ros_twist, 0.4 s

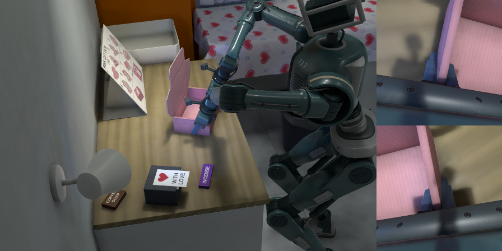R 504 -154 22, 47 -4 -88, -7 -100 0, 9. L 520 71 20, 45 -4 -89, -8 -100 0, 9. Base. Camera 224 1429 1102, 18 -78 -60, -98 -18 -7

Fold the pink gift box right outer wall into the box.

right_twist: {linear: {x: 0.005, y: -0.001, z: 0.001}, angular: {x: 0.01, y: 0.02, z: 0.01}}
right_gripper: {position: 0.030}
left_twist: {linear: {x: -0.001, y: 0.002, z: 0.002}, angular: {x: 0.01, y: 0.00, z: 0.01}}
left_gripper: {position: 0.030}
cmd_vel: {linear: {x: 0.000, y: -0.001}, angular: {z: 0.002}}
